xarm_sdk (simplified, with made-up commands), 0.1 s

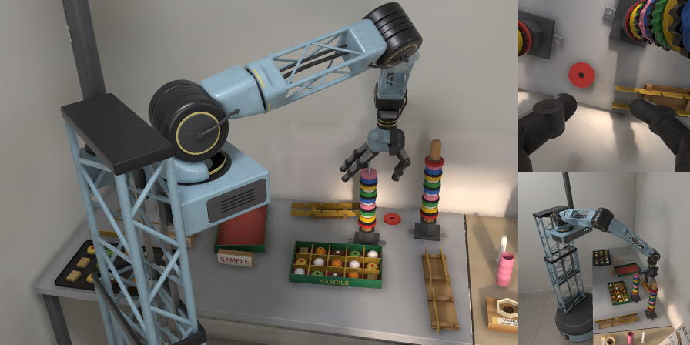R 798 196 956, -2 0 -100, -84 55 2, 55, tips 0 -40 176, 30 124 157, 0 38 178, -30 123 158. Base. Camera -409 -1048 2009, 44 74 -51, 84 -54 -6
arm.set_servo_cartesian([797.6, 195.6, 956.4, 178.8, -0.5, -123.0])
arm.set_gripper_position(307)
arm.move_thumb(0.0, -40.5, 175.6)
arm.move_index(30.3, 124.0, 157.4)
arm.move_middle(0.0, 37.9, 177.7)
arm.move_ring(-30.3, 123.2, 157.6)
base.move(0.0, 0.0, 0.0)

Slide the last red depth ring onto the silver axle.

arm.set_servo_cartesian([820.9, 195.5, 909.2, 178.1, -0.3, -116.5])
arm.set_gripper_position(294)
arm.move_thumb(0.0, -39.9, 175.7)
arm.move_index(30.3, 124.4, 157.0)
arm.move_middle(0.0, 35.9, 177.8)
arm.move_ring(-30.3, 125.0, 157.0)
